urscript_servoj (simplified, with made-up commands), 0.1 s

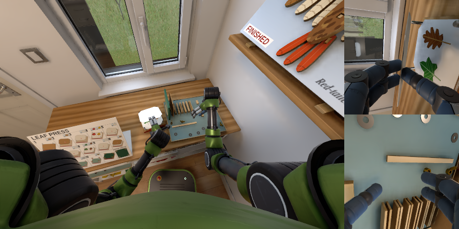R joints -1 14 102 -12 -107 -117, 534 -177 882, -12 42 -90, -39 81 43, 53, tips 0 -36 146, 12 35 147, -12 35 147. L joints -38 -17 126 -29 -92 55, 469 137 924, 88 38 -29, -27 -11 -96, 0, tips 0 7 145, 12 -7 146, -12 -7 146. Torso joints 607. Base. Head 1 59. Camera 101 0 1598, 52 1 -85, 1 -100 0
right: servoj([-0.0183, 0.2470, 1.7880, -0.2157, -1.8672, -2.0456])
right: rq_move(147)
right: set_thumb([0.000, -0.036, 0.146])
right: set_index([0.012, 0.035, 0.147])
right: set_middle([-0.012, 0.035, 0.147])
left: servoj([-0.6550, -0.2883, 2.2007, -0.4994, -1.6052, 0.9673])
left: rq_move(255)
left: set_thumb([0.000, 0.007, 0.145])
left: set_index([0.012, -0.007, 0.146])
left: set_middle([-0.012, -0.007, 0.146])
set_torso([0.607])
set_base([0.000, 0.000, 0.0000])
set_head([0.0091, 1.0224])

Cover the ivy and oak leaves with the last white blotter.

right: set_thumb([0.000, -0.035, 0.146])
left: servoj([-0.6640, -0.3050, 2.1322, -0.5239, -1.5198, 1.0173])
left: set_thumb([0.000, -0.001, 0.140])
left: set_index([0.012, 0.001, 0.143])
left: set_middle([-0.012, 0.000, 0.143])
set_base([0.000, 0.000, -0.0003])
set_head([0.0101, 1.0222])
